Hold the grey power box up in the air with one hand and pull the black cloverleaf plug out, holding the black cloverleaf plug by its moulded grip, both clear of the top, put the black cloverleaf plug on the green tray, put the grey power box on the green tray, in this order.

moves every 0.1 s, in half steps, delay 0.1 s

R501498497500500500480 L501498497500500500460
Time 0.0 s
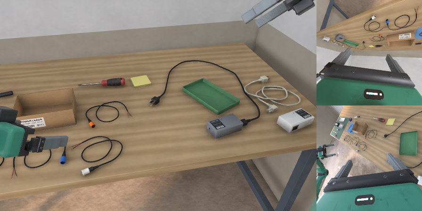C537 R557554406429568521555535576110e657587393 L441592350527564572407498537110e423615239

R503510501502496499500 L508500502504504503500
R507526505504488500500 L522504511508510507500
R512546514508478498500 L534510521512516514500
R517560520510472497500 L544510528517522518500
R519570524511470499500 L550512530519524519500
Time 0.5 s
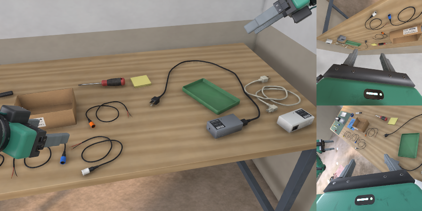C537 R559562409428568515547531583090e656595391 L446593354529562573411489544070e424616241

R519574524512468498500 L553512531519524519500
R519574524512468498500 L553514531519526519500
R521574523512466496500 L553512531519526519500
R521576523512466496500 L553514531519526519500
R521574523514468497500e501538472 L551512532519524519500
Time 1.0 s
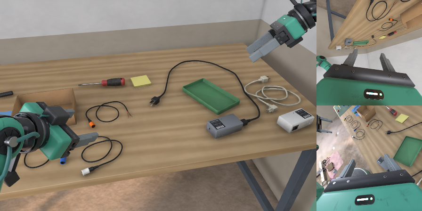C537 R565582416427569500520521596090e653615384 L460597363536554576428465560070e428621247

R522574525514468497500e505528475 L553514531519524519500
R522574525512468496500e519508476 L553512531519526519500
R522576525512468496500e523498479 L553514531519526519500
R522576525512466496500 L553512531519524519500
R520576525512466498500e508502489 L552514529519524519500
